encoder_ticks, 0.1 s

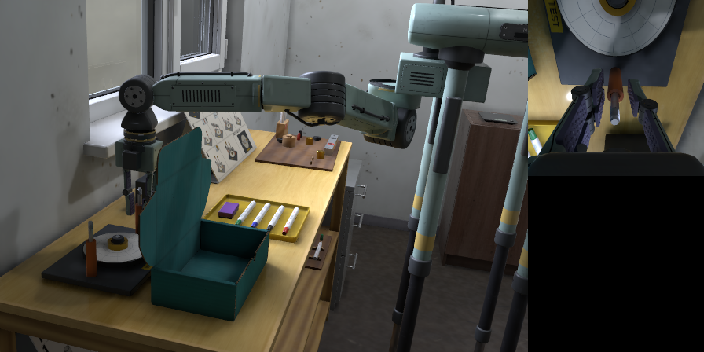R joints -72 108 105 64 -113 -85 -80, 716 415 77, 1 -1 -100, 100 2 1, 29. Torso joints 617. Base. Camera 229 1382 521, 21 -92 -32, -97 -25 7
1232,3277,3239,2777,761,1082,1132,29,617,0,0,2048

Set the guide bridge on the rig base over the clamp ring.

1233,3283,3234,2773,758,1074,1134,29,617,0,0,2048
